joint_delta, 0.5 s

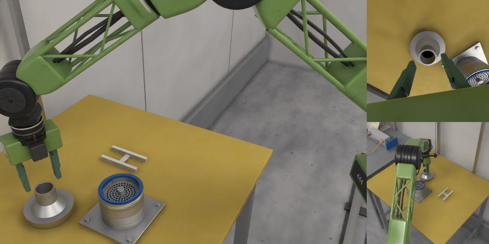R joints -4 47 77 0 56 -122, 1001 63 97, 0 0 -100, -80 -59 0, 60. Torso joints 605. Camera 694 715 692, -2 -83 -55, -100 2 1

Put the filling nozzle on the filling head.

R501513510506476490501
